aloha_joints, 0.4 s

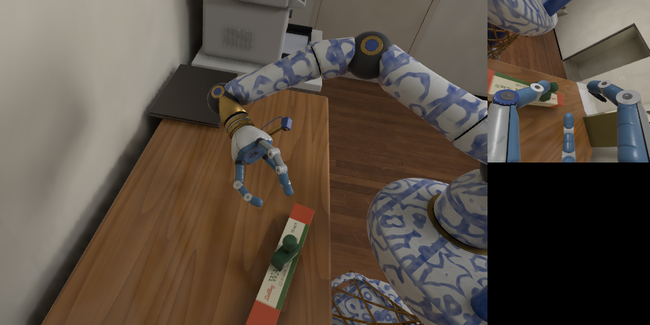R joints -6 73 51 70 11 102 -65, 309 338 184, -97 12 -21, -1 85 52, 66, tips 0 -41 147, 36 21 146, -36 21 146. Torso joints 502. Camera 17 677 673, 55 -46 -70, -57 -81 9
[-0.104, 1.280, 0.891, 1.217, 0.197, 1.787, -1.127, 0.47, 0.000, -0.041, 0.147, 0.036, 0.021, 0.146, -0.036, 0.021, 0.146, 0.502]

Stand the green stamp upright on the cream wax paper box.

done
